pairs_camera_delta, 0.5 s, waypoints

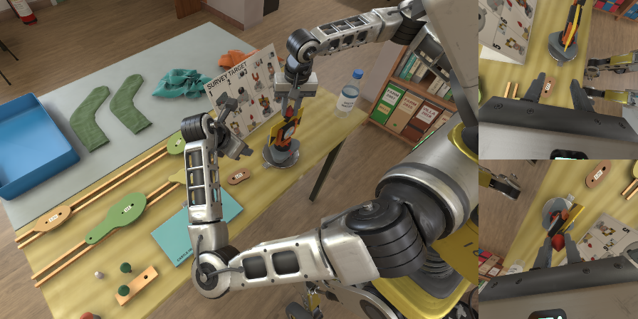R 150 -145 798, 0 59 81, -100 1 0, 24. L 7 -38 756, 45 13 88, 68 59 -43, 48. Base. Camera 774, 0 -59 -81

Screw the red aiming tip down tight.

R: position x=+0 y=-1 z=+1 rotation rx=+0.3 ry=+1.5 rz=+2.1 grip=+12 | L: position x=+0 y=+0 z=+0 | base forward=+0 left=+0 turn_left=+0.0
